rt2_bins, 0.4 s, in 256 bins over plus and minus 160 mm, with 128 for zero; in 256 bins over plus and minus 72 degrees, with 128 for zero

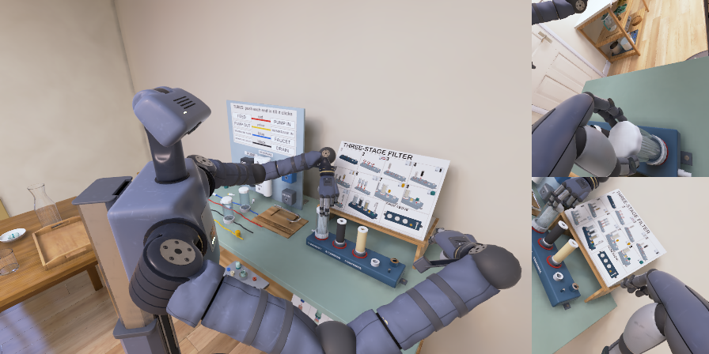R 697 -141 260, 29 31 -91, 22 90 38, 96, tips 15 -12 123, 21 106 124, 4 106 125, -13 107 122, -28 104 102. L 536 288 171, 1 0 -100, 22 98 1, 47, tips 17 -15 124, 24 -77 125, 6 -77 125, -10 -41 57, -22 -41 52. Base. Camera 213 -602 742, 9 91 -41, 99 -12 -3

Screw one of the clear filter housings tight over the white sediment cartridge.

0 128 128 128 128 128 128 0 128 128 128 128 128 128 128 128 128 128 128 128 128 128 128 128 128 128 128 128 134 104 129 135 128 128 122 128 128 123 128 128 129 129 128 128 128 128 128 128
